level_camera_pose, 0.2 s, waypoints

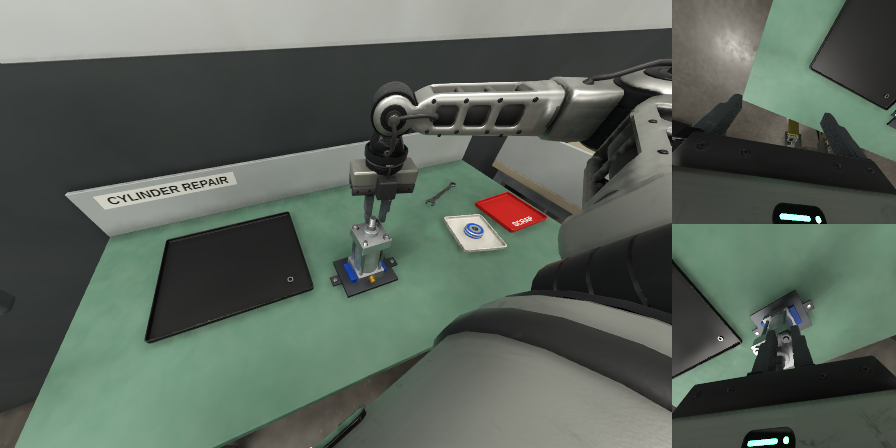R 82 320 346, 0 100 0, 100 0 8, 20. L -408 224 77, 0 100 0, 84 0 54, 110. Base. Head -33 45. Camera 477, 0 71 71, 100 0 0
R521580336500600500600500508020 L398556269500600500584500554110 B500500500 E500500

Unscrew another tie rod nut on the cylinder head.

R521580336500600500592500460020
